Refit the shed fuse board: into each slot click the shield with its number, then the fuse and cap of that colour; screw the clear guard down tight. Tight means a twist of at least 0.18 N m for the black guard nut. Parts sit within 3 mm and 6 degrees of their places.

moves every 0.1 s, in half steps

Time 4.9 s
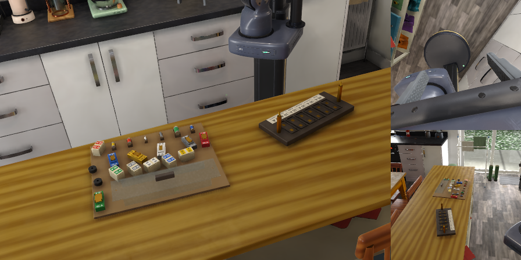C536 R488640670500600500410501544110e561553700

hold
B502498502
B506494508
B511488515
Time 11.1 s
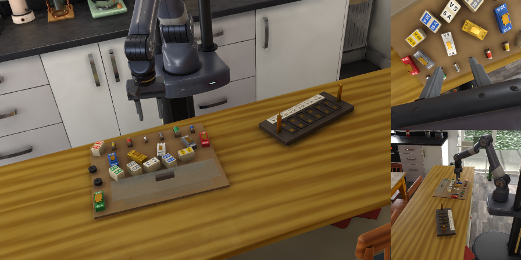C536 R453674510500600500400500492045e464567577

R519576482
R514562485498502499500
R511544490
R506528494
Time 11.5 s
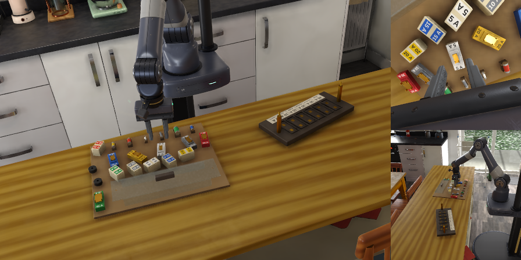C536 R457689506500600500400500495037e464573567

R503512499
hold
hold
hold
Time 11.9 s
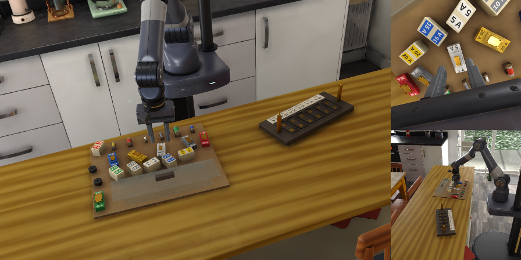C536 R457691506500600500400500495037e464574566

R496504502
R494510506
R496522507
R498532503
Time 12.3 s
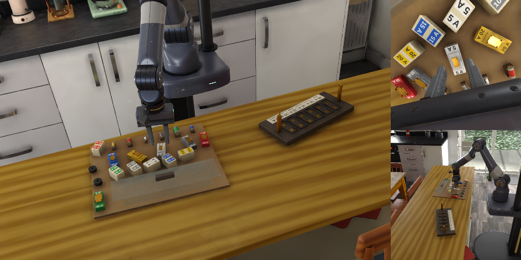C536 R457694506500600500400500495037e464575565

R499532502
R499528502
R501520503
R502514501
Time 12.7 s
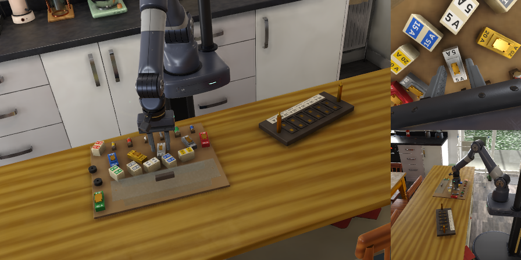C536 R456700506500600500400500495037e463578562

R500508500
hold
R499500502
R501498503500500500463
hold
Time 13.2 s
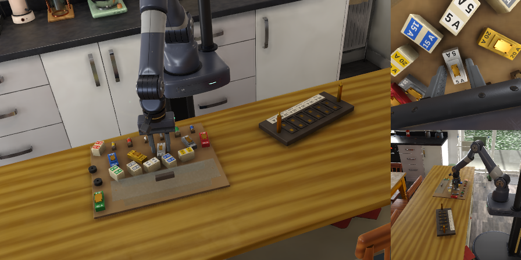C536 R456701506500600500400500495037e463579561

hold
R499500502
hold
hold
R502482501
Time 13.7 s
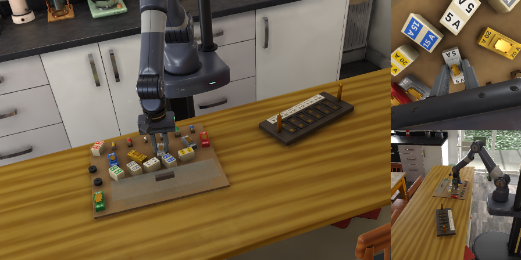C536 R457701506500600500400500495025e463579561

R509462504
R536452511
R563452517500498500500
R586454523500494500500
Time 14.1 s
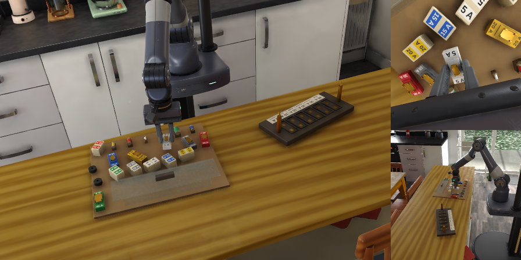C536 R464692508500600500400500494025e468573567

R598458526500490500500
R602462526500488500500
R601466528501486498500
R602468526501484498500
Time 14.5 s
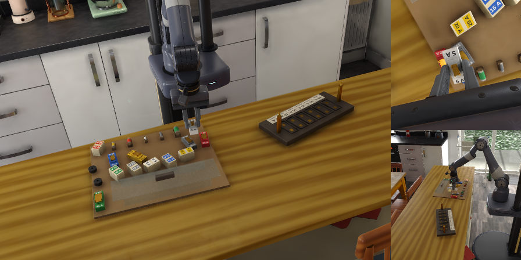C536 R486684514499600500401499485025e478568575

R604470528500480500500
R604470528498478499500
R601470528499480497500
R601470528501480498500
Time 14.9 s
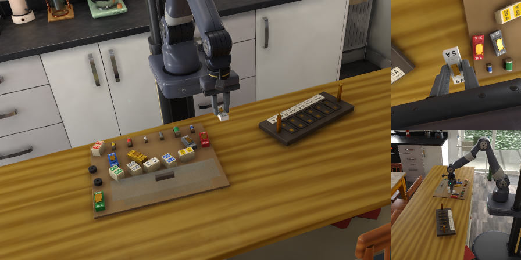C536 R509677520499600499405499470025e487565582

R602470526501480498500
R604470528501480498500
R604470528500480500500
R604472528500482500500
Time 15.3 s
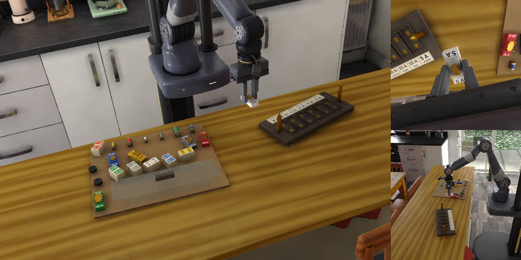C536 R532671526499600500410499456025e496565585

R602474526501486498500
R601478528501490498500
R599482527498492499500
R587492524
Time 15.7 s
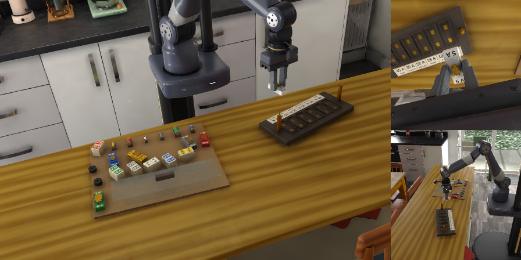C536 R555666532499600500415499448025e505568587

R571500520501498498500
R543512514
R520518506
R506512502
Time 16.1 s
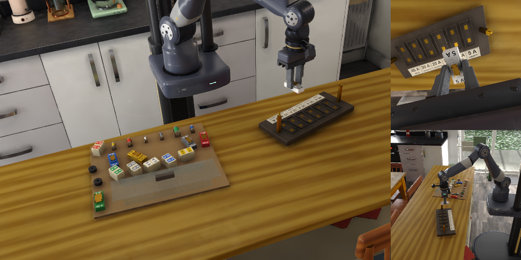C536 R566668535499600500415499447025e512572586

hold
hold
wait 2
R494498501
hold
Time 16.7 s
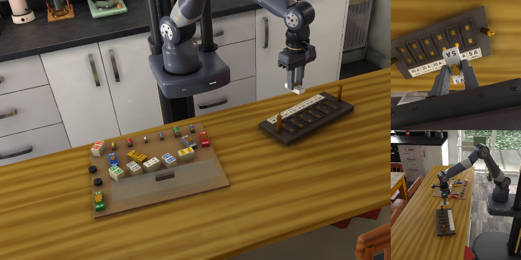C536 R566669535500600500415500447025e512572586

hold
hold
R493512493
R487526484
R480546472500498500500
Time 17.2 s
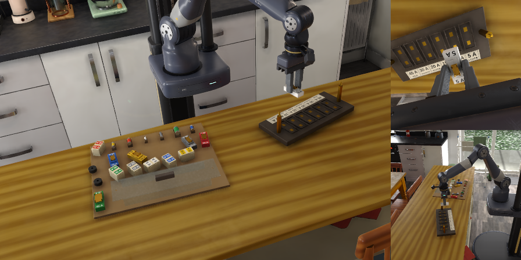C536 R565672533500600500415500447025e512573584

R478560464
R476562463498498499500
R479554470498498499500
R484544477
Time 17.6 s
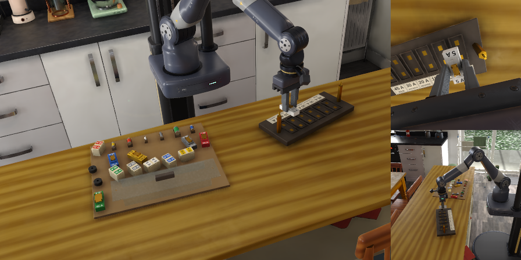C536 R561685525500600500416500446025e514579577

R490532486
R494518494
R496508499
hold
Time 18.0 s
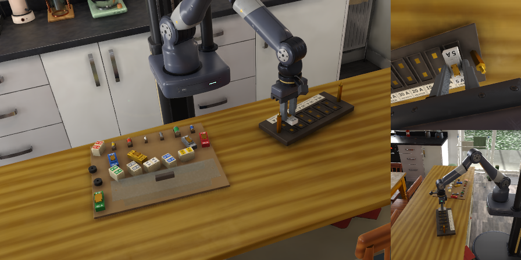C536 R560690523500600500416500446025e515582574

hold
R499498502
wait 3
R497510501500498500500
R499522502
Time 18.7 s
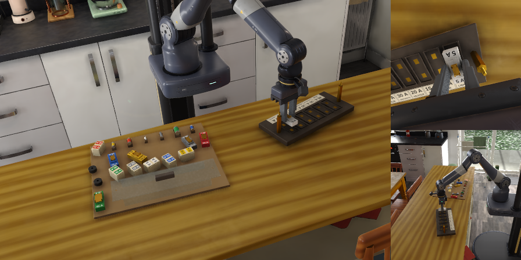C536 R560692523500600500416500445025e515582574

R500524500
R497518501
R497514501
R497510501
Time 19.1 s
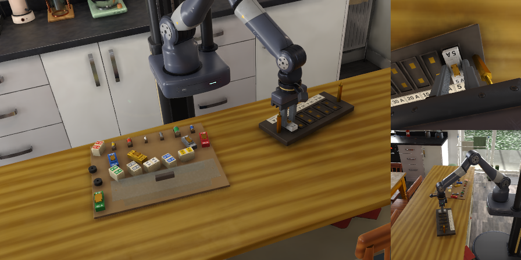C536 R560696523500600500417500445025e517584572

R499508502
R499506502
hold
hold
R497514501
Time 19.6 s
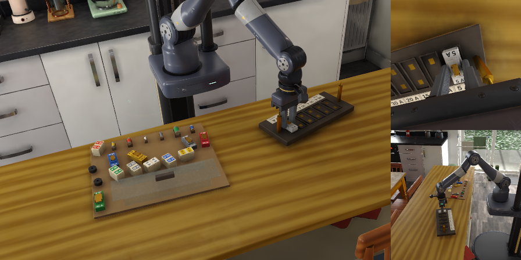C536 R560697523500600500417499445025e517585572

R497522501
R496528502
R496532502
R496532502
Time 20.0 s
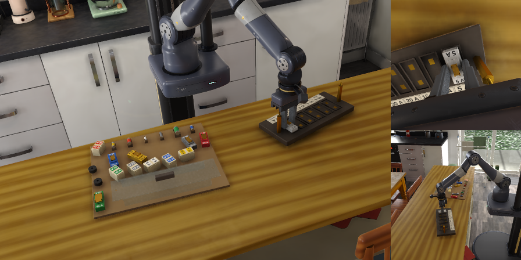C536 R560697523500600499417500445025e517585572

R496530502
R496520502
R496510502
R496502502
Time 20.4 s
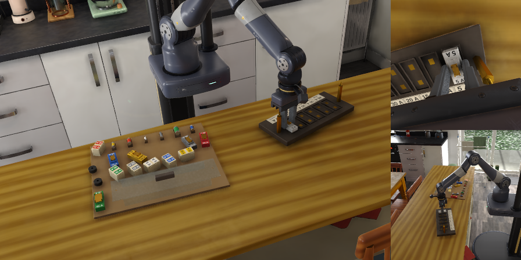C536 R560697523500600499417500445025e517585572

R496496502
hold
R497494501
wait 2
R497494501502500501510
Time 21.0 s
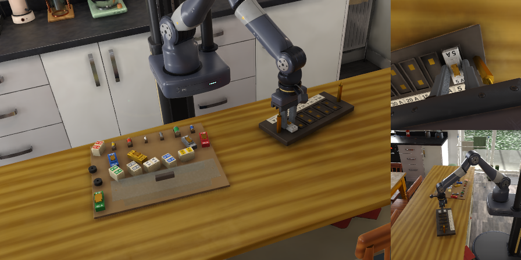C536 R560697523500600499417500445025e517585572

R497494501502500501505
hold
hold
R498490503
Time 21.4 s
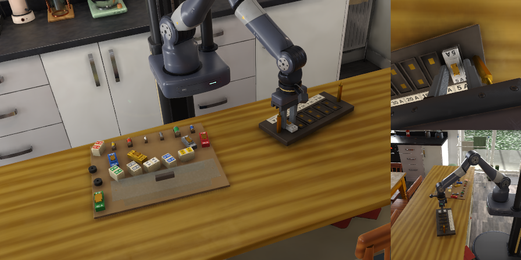C536 R560697523499600500417500445030e517585572

R498472503
R497448501
R496424499
R484414499
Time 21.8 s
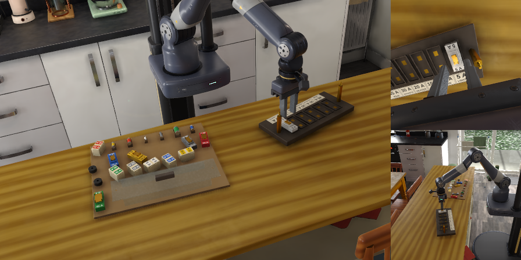C536 R560684523500600500417500445030e514580575

R462420499
R436440496500502500500
R413462491
R397482490500504500506
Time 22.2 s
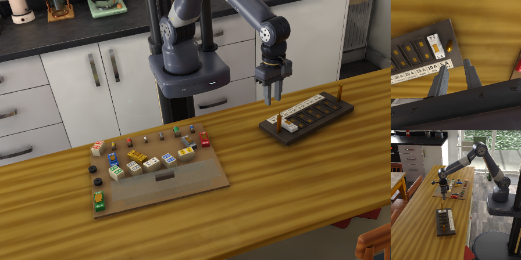C536 R544672521500600500416500446030e504571580

R392498489500506500500
R395510489500506500500
R394518490502506501500
R392522489500506500500
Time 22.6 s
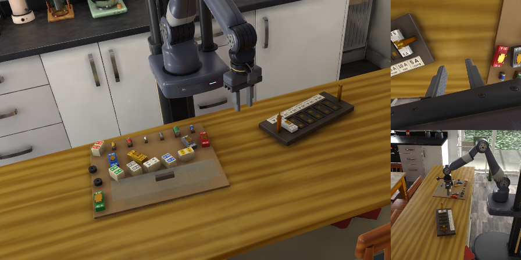C536 R521675519500600500413500450036e493567581

R393524487500506500500
R397526490499506502500
R398528491499506502500
R398528491
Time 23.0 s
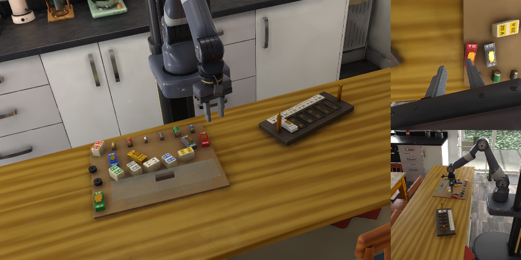C536 R499681516500600500411500454036e484567578

R401532490500502500500
R412536492
R430538494499502502500
R450534496
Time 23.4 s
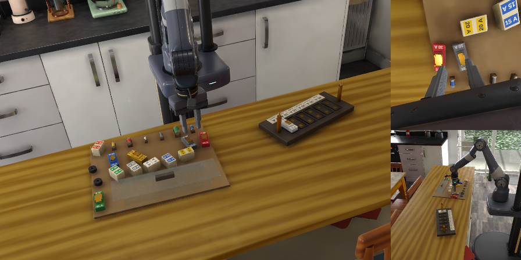C536 R481689514500600500411500455036e476569573

R473528497
R490518501
R497508501
hold
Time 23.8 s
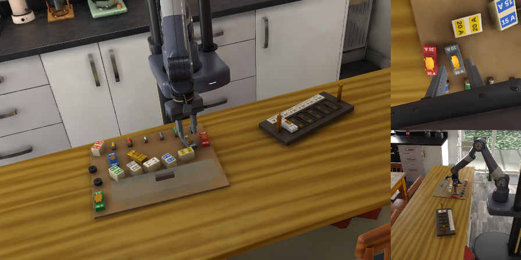C536 R479693514500600500411500455036e475571570

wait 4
R502500501
hold
hold
hold
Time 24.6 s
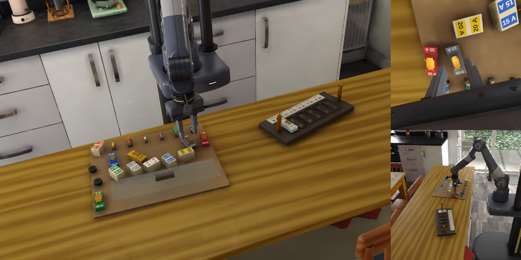C536 R479693514500600500411500455036e475571570

R498512503
R498524503
R499528502
R499526502
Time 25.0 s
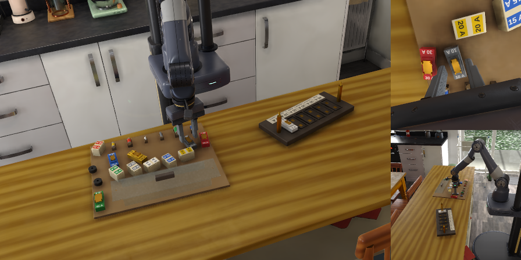C536 R479698514500600500411500455036e475573567

R499520502
R499514502
R499508502
hold
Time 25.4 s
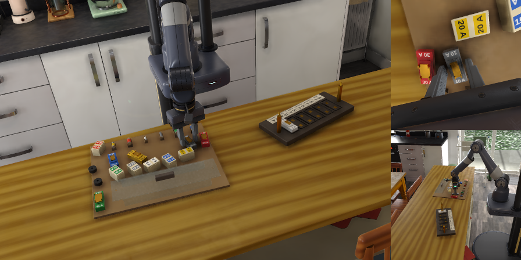C536 R479701514500600500411500455036e475575565

hold
R499498502500500500464
hold
hold
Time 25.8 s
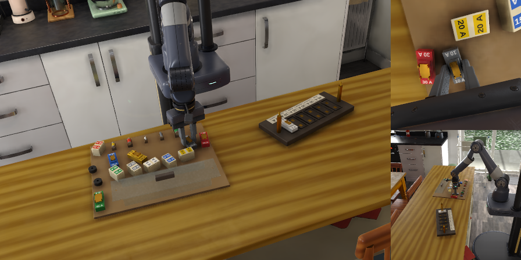C536 R479701514500600500411500455025e475575565

R500500500
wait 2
R502480501
R503458502
R516436505
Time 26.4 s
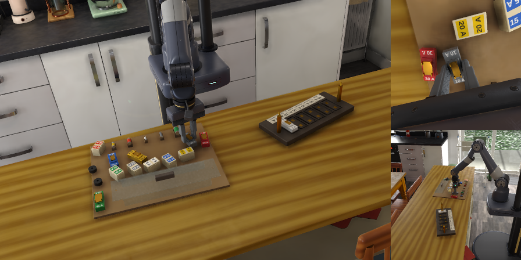C536 R479697514500600500411500455025e475573568

R534422506
R560424511
R581436515
R594452517501496498500
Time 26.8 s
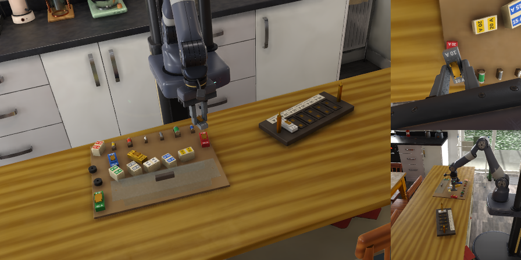C536 R492681517500600500411499455025e480566578

R602466516
R605478519500496500500
R606482517500494500500
R608486518501494498500
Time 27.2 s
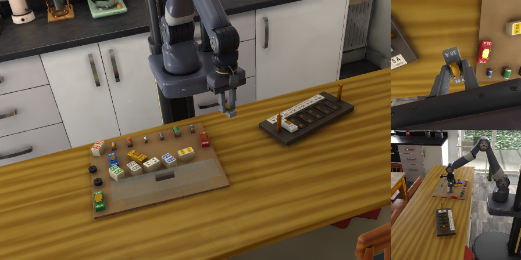C536 R515675520499600500413499452025e489566582

R605490519501494498500
R605492519501494498500
R606494517499494497500
R607500520498494499500
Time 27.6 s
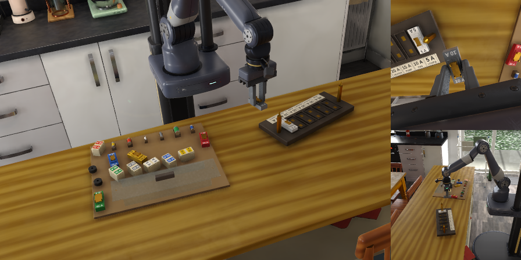C536 R539674524500600500415500448025e499568582

R605506519
R603518518501498498500
R594532517501498498500
R575546513
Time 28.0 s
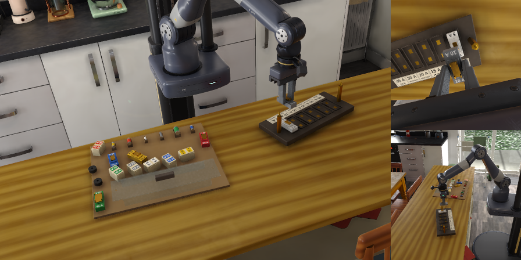C536 R561678528499600500416500446025e512576580

R551556510
R526552505
R506538502
R497522501
